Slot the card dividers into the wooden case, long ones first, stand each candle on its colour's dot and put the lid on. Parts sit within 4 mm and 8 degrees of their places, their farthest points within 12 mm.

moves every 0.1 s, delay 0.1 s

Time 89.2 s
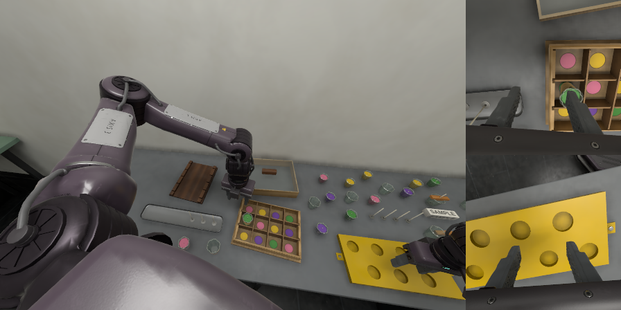C546 R634650278500600499403500524058e627555209 L506651333501600500593499464058e440546336 E532546

Re500500504 L492499507500517500500
L493499507500517500500
L493500508501517500500
L492500507500518500500e494503499
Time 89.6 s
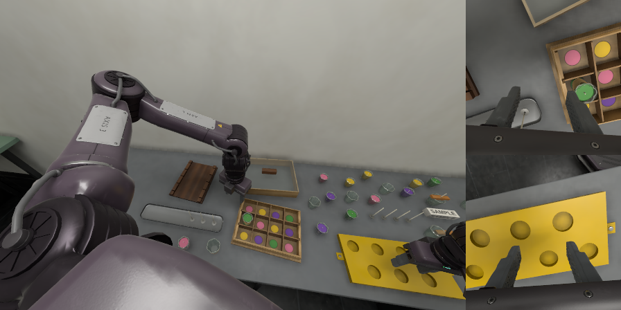C546 R633649278500600500403500524058e627554210 L503650337500600500578499438058e438544336 E532546

L493499507500518500500e492508499
L492500507500517500500e495504499
L492500507500517500500
L493499507500517500500
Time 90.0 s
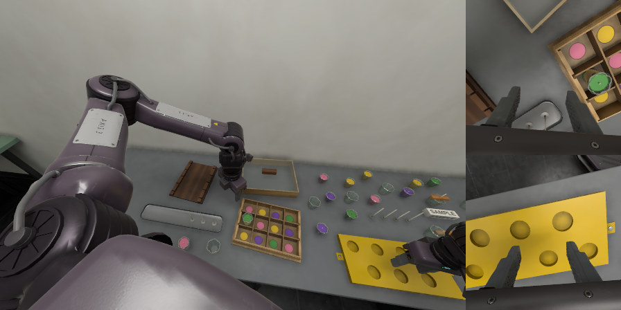C546 R633650278500600500403500524058e627554210 L500650340500600499561499421058e435545335 E532546

L494499508500517500500
L492500508500517500500
L491500509500517500500e494506499
L489499511500516500500
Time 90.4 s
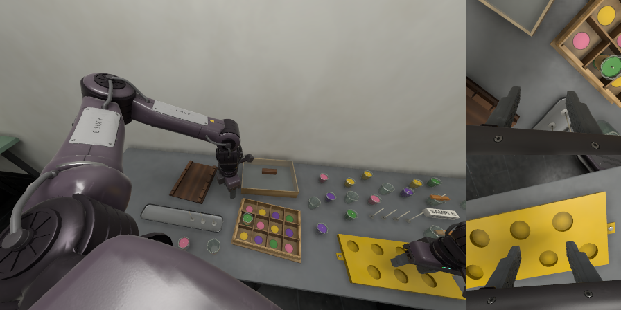C546 R633650278500600499403500524058e627554210 L497650344500600499538499407058e433544334 E532546

L487500512500515500500
L488500512501511499500
L491499511500506499500
L494499506500502500500
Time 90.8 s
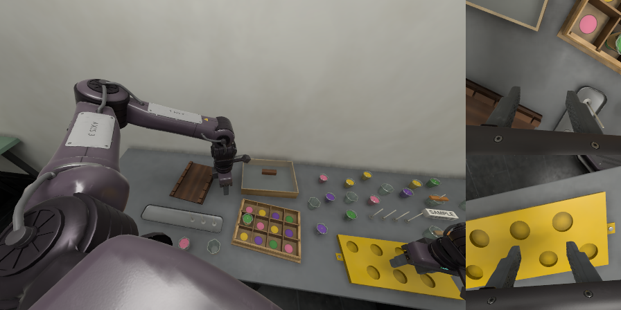C546 R633651278500600499403500524058e627555210 L493652349500600500517500401058e429547333 E532546

hold
hold
hold
hold
hold
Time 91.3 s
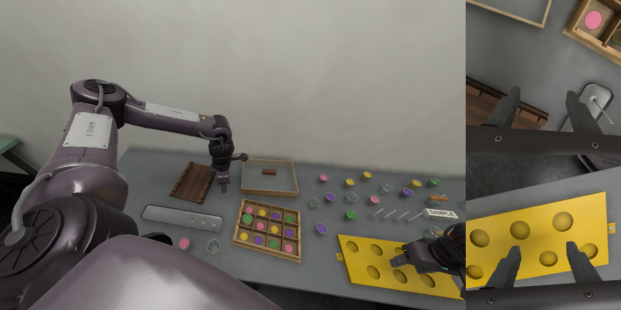C546 R633651278500600499403500524058e627555210 L491651351500600499515499401058e428547333 E532546

R499499499
R499498498
L500500498
R499499499
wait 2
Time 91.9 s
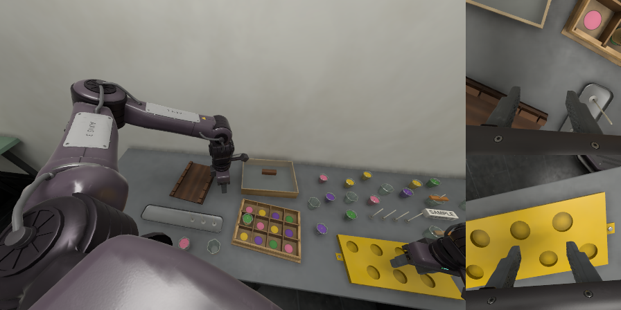C546 R633651278500600500403500524058e627554210 L491652351500600500515499401058e428547333 E532546

L499499500 B500497506
B500491516
B500485528
B500479538
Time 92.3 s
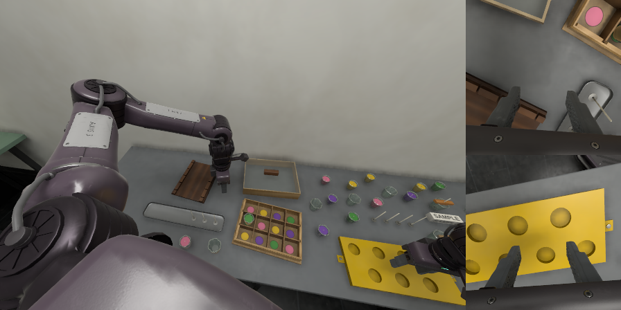C546 R634650278501600499403501524058e628554209 L492652351500600499515499401058e429547332 E532546

B500474548
B500470557
B501466564
B501463569
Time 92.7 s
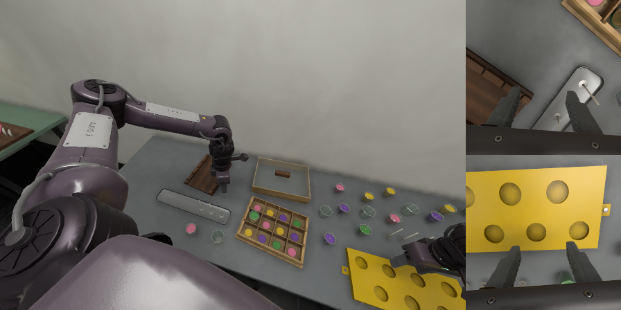C546 R634650278500600500403501524058e628554210 L492652351500600499515499401058e429547333 E532546

B501461572
B502460575
B502459576
B502460575
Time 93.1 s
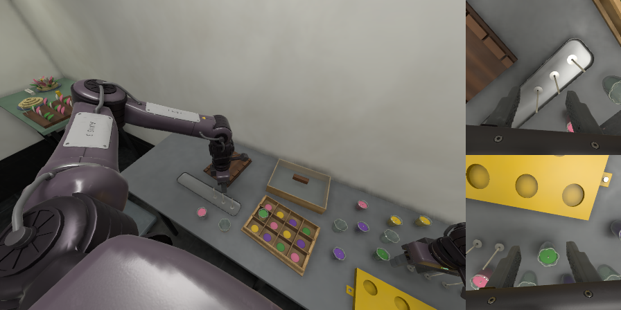C546 R633651278500600499403500524058e628554210 L491652351500600499515499401058e429547333 E532546

B501462571
B501465567
B501468561
B501472553
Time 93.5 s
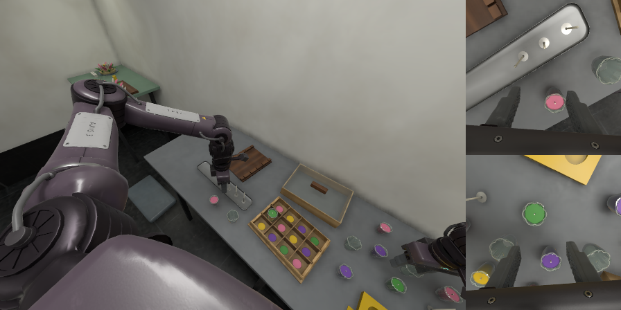C546 R633651278500600499403500524058e627554210 L491651351500600500515500401058e428547333 E532546

B500476544
B500482534
B500488524
B500494512
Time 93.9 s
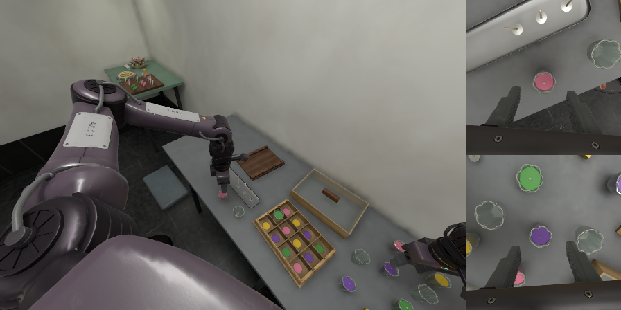C546 R633651278500600499403500524058e626554209 L491651351500600500515500401058e428547334 E532546

hold
hold
hold
hold
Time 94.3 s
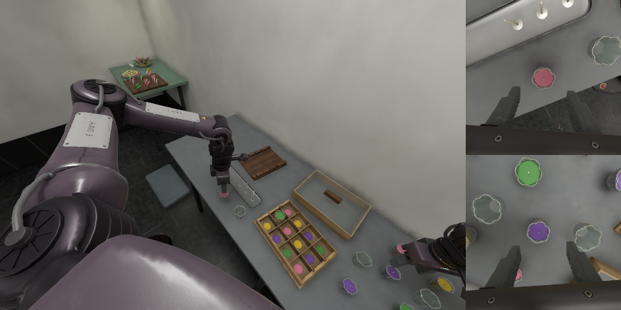C546 R633651278500600499403500524058e628554209 L491652351500600499515499401058e428547333 E532546

hold
E498500
E482502
E453506
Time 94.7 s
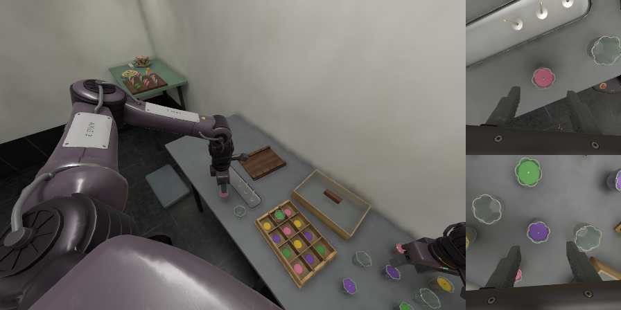C546 R633651279500600500403500523058e627554210 L490652351500600500516499401058e427547332 E532546

E419511
E394514
E384515
E392514
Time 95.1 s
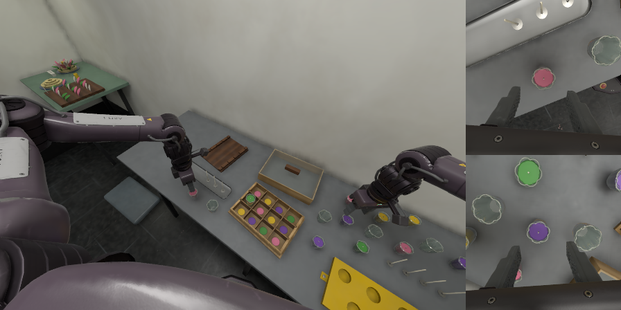C549 R609650321501600500401500488058e627554255 L450651340500600500549499413058e397546301 E512549

E417510
E451506
hold
hold
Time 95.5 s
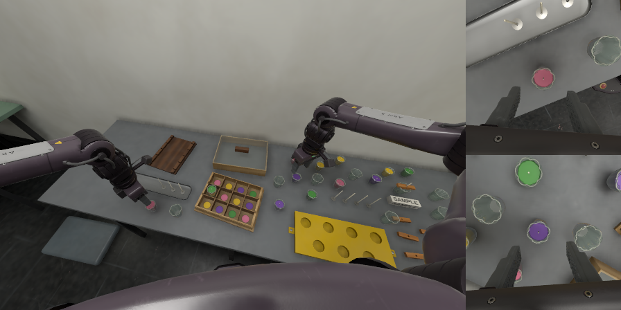C551 R572649352501600500411500455058e612553296 L416650316501600500575499434058e380545262 E492551

hold
hold
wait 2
L500504499
L500511498
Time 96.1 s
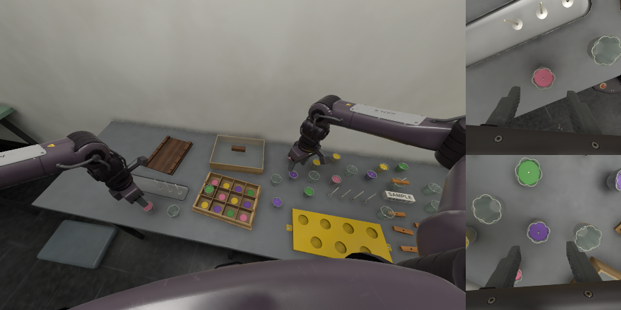C552 R570649353501600500411500454058e611553298 L415650315501600500576499435058e380545260 E491552

L500520498
L500525498
L500521498501500501500
L499513499
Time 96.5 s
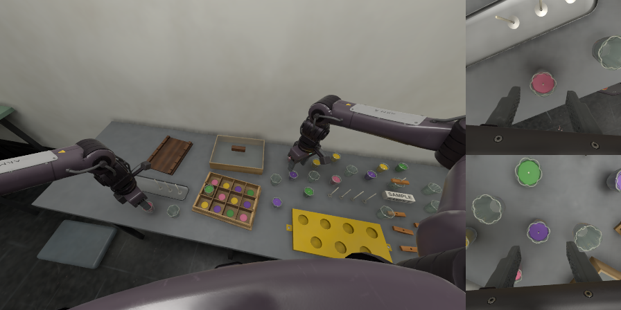C552 R570649353501600500411500454058e611553298 L415658315501600500576499435058e381549262 E491552

L500506499
hold
hold
hold
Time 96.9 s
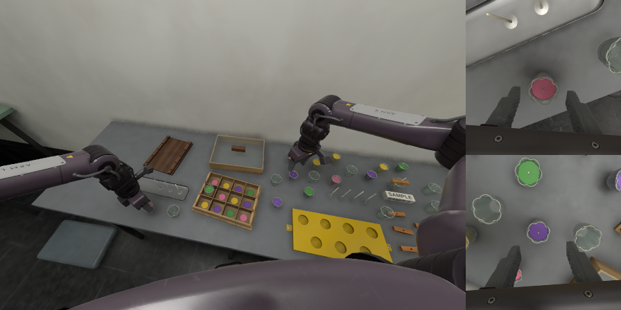C552 R570649353501600500411500454058e611553298 L415662315500600500576501435058e381550263 E491552

hold
L499499499
hold
hold
L500499499
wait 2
L501505499
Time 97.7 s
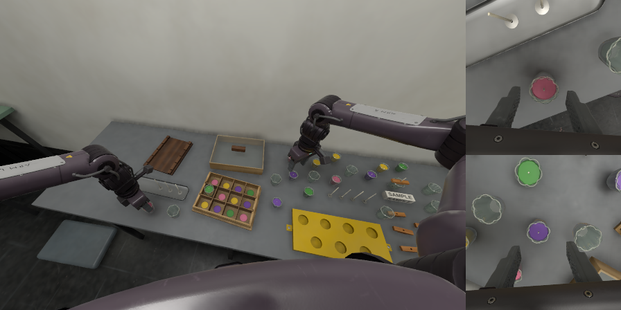C552 R570649353501600500411500454058e611553298 L415662315500600500576501435058e381550263 E491552

L501511499499499499500
L501513499
L501512499500500500500
L500507499
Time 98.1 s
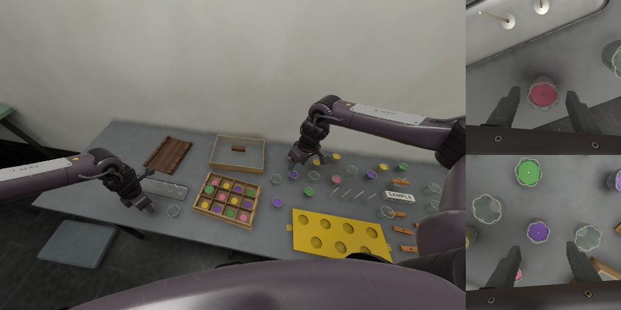C552 R570649353501600500411500454058e611553298 L415666315500600499577499436058e382552265 E491552

L500502499
hold
hold
L500499499501500500477
hold
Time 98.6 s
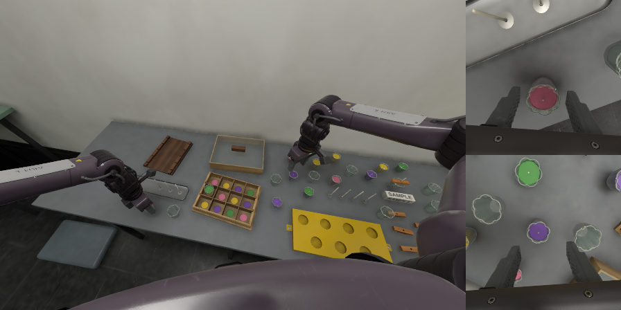C552 R570649353501600500411500454058e611553298 L415668315500600500577500436058e383553265 E491552

L500499499500500500500
hold
hold
hold
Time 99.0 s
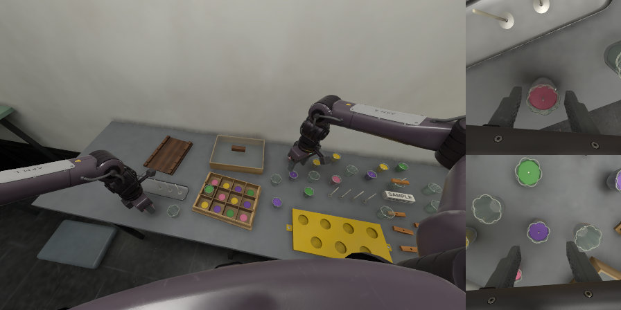C552 R570649353501600500411500454058e611553298 L415668315500600500577500436047e382553265 E491552

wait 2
L500498499
L500492499
L500483499
L501469499
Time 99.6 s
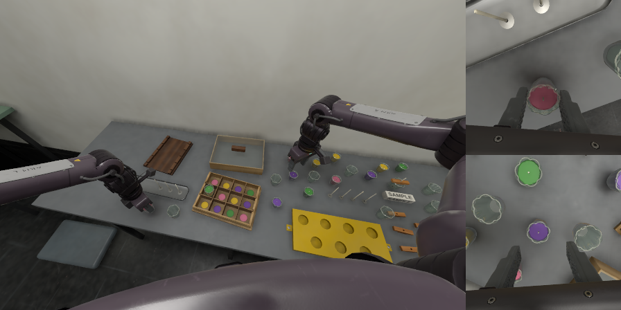C552 R570649353501600500411500454058e611553298 L415666315500600500577500436040e382552264 E491552

L504457500500501500500
L512454504500503500500
L522457509499505500500
L533469515499507500500
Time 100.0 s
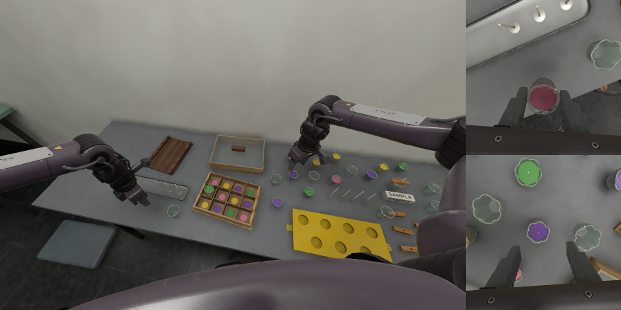C551 R570649353501600500411500454058e611553298 L418650316500600501575500434040e380546261 E491552

L541482520500508500500
L545492522500508500500
L547497521500508500500
L547499521501509500500
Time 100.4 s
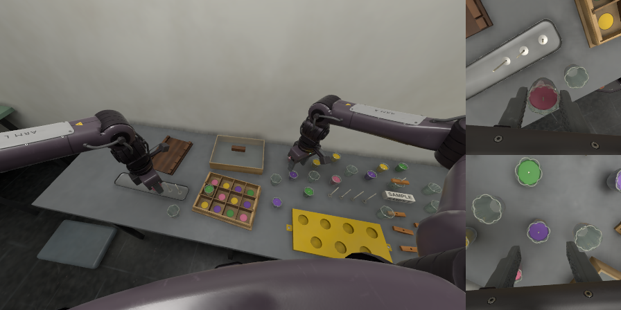C552 R570649353501600500411500454058e611553298 L435640325500600500567500426040e389543274 E491552

L547498521501509500500e538499533
L547499521501509500500e542498531
L546499522501508500500
L546501522500508500500
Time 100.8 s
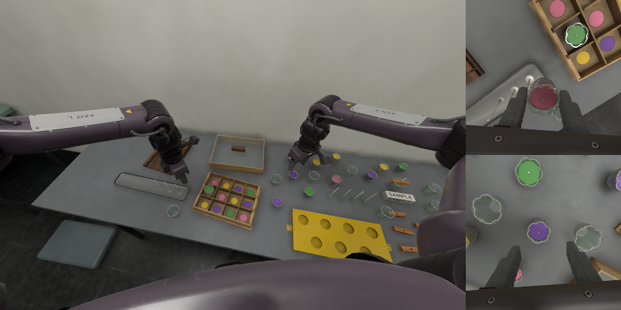C552 R570649353501600500411500454058e611553298 L456640335500600500556500417040e405542289 E491552

L545504521500507500500
L539512518501505499500
L531519514501503499500
L517520507501502500500
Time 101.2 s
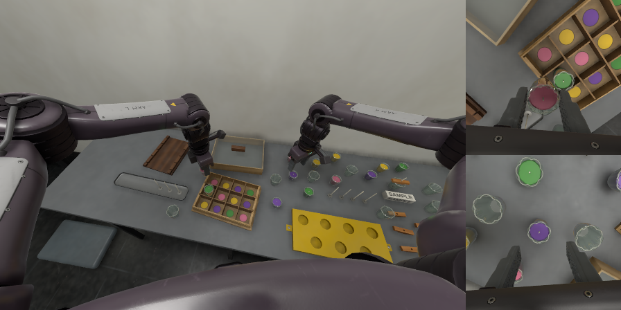C552 R570649353500600500411500454058e610553297 L475643345500600500548500412040e425545298 E491552

L505516502
L499509499
hold
hold
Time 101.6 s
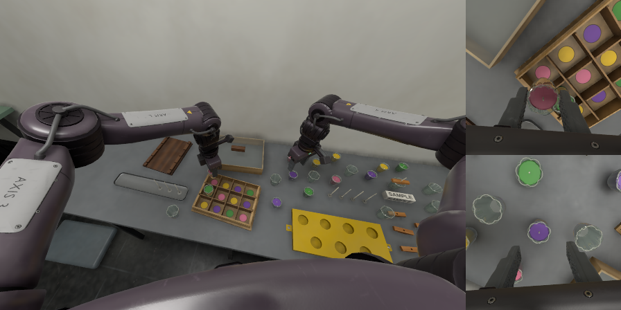C552 R570649353501600500411500454058e610553297 L480650347500600501546501411040e431550300 E491552

hold
L500507500
L499516500499500500500
L499526499
